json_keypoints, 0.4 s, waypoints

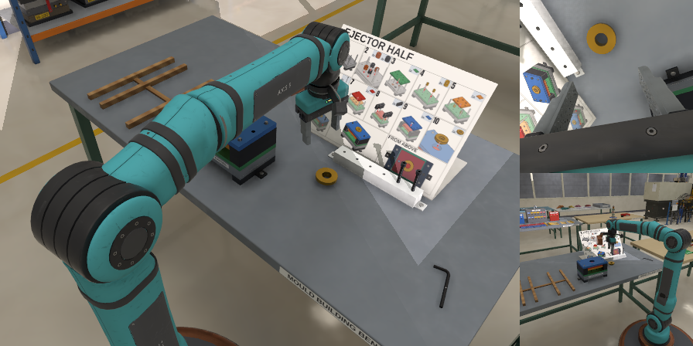R 567 217 154, 11 2 -99, -99 -1 -12, 72. Base. Camera 25 -404 793, 38 62 -69, 86 -51 1
{"arm": {"points": [553.6, 214.9, 273.0, 613.2, 218.1, 159.2, 521.5, 216.8, 148.5]}, "base": [0.0, 0.0, 0.000]}

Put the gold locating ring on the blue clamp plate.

{"arm": {"points": [588.5, 200.1, 177.6, 634.7, 199.9, 57.7, 542.4, 199.6, 57.6]}, "base": [0.0, 0.1, 0.000]}
